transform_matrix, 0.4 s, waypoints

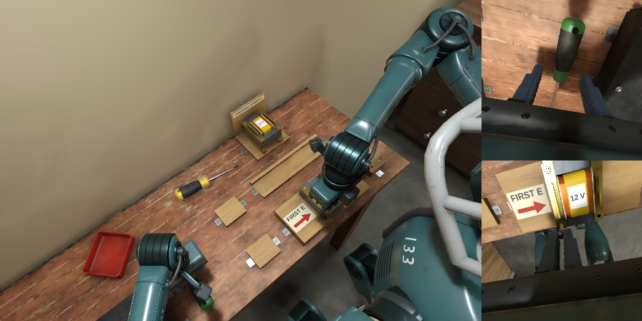R 291 -8 118, -1 -3 -100, 0 -100 3, 8. L 380 346 59, -1 -1 -100, 1 100 -1, 54. Base. Camera 143 298 787, 47 -28 -84, -61 -78 -9
right matrix: 1.000 -0.004 -0.007 0.291 -0.004 -1.000 -0.027 -0.008 -0.007 0.028 -1.000 0.118; gripper: 0.008
left matrix: -1.000 0.010 -0.014 0.380 0.010 1.000 -0.015 0.346 0.014 -0.015 -1.000 0.059; gripper: 0.054
base: 0.000 0.000 0.000

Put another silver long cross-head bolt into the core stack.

right matrix: 1.000 -0.003 -0.007 0.289 -0.003 -1.000 -0.027 -0.010 -0.006 0.027 -1.000 0.117; gripper: 0.000
